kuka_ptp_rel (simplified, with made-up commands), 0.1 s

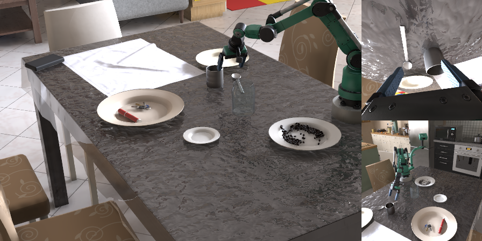R joints 49 40 121 -20 70 50, 255 -386 97, -3 -47 -88, 100 -10 2, 76. Camera 1202 1375 884, -35 -82 -45, -91 41 -5

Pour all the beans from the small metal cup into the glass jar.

PTP_REL {A1 -0.45, A2 2.96, A3 -0.88, A4 -2.57, A5 -2.32, A6 -0.04}
